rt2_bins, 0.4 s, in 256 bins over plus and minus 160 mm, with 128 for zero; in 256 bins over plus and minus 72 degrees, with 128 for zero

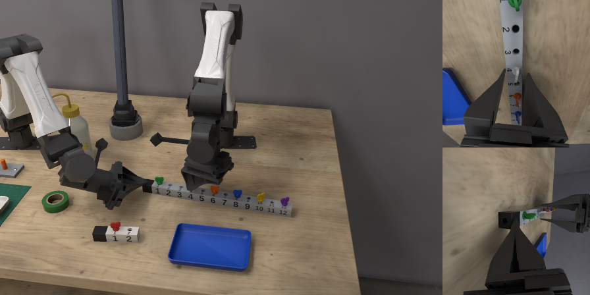R 281 88 32, -17 88 -45, -8 44 89, 0. L 306 216 45, 1 0 -100, -88 47 -1, 32. Camera 1117 256 710, -82 3 -57, 3 100 1

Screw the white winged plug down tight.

0 128 128 128 128 128 128 255 128 128 128 128 128 133 159
